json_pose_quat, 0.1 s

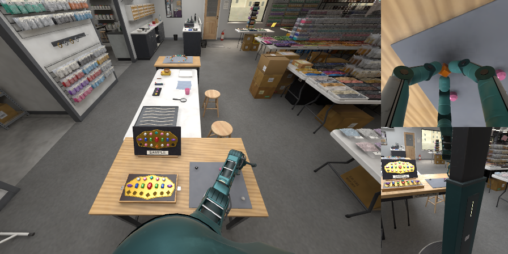R 389 -433 29, 0 0 -100, -33 95 0, 15, tips 0 -14 152, 14 8 152, -15 9 152. Base. Head -19 45. Camera 107 -28 833, 67 -23 -71, -33 -94 0
{"arm": {"position": [0.389, -0.433, 0.029], "rotation": [0.001, -0.165, 0.986, -0.001], "gripper": 0.015, "thumb": [0.000, -0.014, 0.152], "index": [0.014, 0.008, 0.152], "middle": [-0.015, 0.009, 0.152]}, "base": [0.000, 0.000, 0.000], "head": [-0.339, 0.786]}

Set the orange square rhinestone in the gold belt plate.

{"arm": {"position": [0.391, -0.387, 0.053], "rotation": [0.001, -0.174, 0.985, -0.001], "gripper": 0.001, "thumb": [0.000, -0.005, 0.148], "index": [0.000, 0.000, 0.144], "middle": [-0.001, 0.001, 0.145]}}
